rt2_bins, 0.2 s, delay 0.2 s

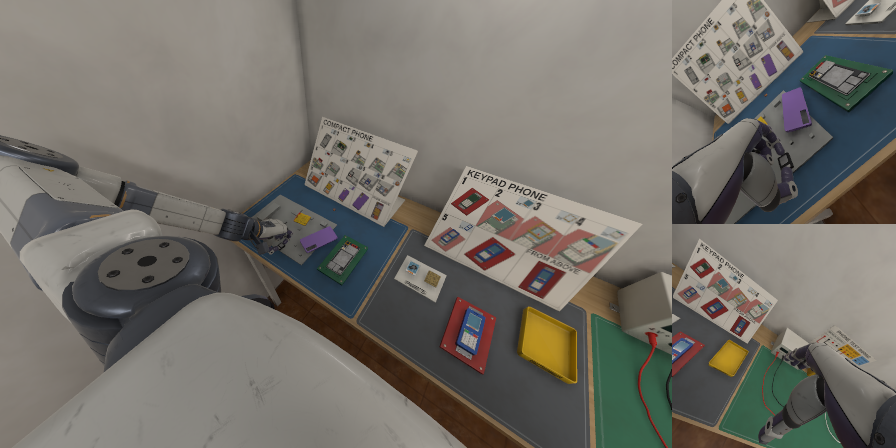R 405 -425 1266, 0 0 -100, 100 0 0, 96, tips 15 -12 123, 21 106 124, 4 106 125, -13 107 122, -28 104 102. L 332 466 901, 0 1 -100, -100 7 0, 10, tips 18 -29 107, 18 -64 108, 7 -44 65, -9 -41 59, -21 -40 53. Head 39 50. Camera 110 48 1538, 50 40 -77, 62 -78 0

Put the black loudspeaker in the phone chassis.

0 128 128 128 128 128 128 0 128 128 128 128 128 128 128 128 128 128 128 128 128 128 128 143 93 128 128 128 136 255 128 128 128 128 128 128 128 128 128 128 128 128 128 128 128 128 128
